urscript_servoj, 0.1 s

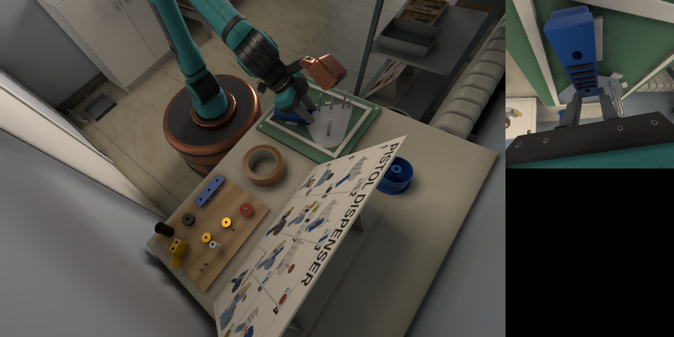R joints 10 -3 113 27 41 -49, 724 -52 51, 55 21 -81, -38 93 -2, 31. Camera 971 -441 605, -43 25 -87, 75 63 -19
servoj([0.1788, -0.0456, 1.9782, 0.4775, 0.7106, -0.8606])
rq_move(183)

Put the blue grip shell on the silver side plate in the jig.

servoj([0.1786, -0.0439, 1.9857, 0.4817, 0.7027, -0.8658])
rq_move(254)
